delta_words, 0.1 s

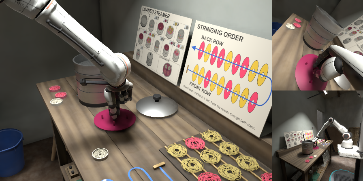R -98 578 926, 0 100 0, -4 0 100, 5, tips 21 52 176, 34 76 178, 9 79 178, -14 58 82, -30 58 74. Base. Camera 613, -1 45 89, 100 1 0

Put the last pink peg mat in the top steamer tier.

R up 29 cw 6 close 5t501511497i499495498m500495498r499502498l500501499 B500500500
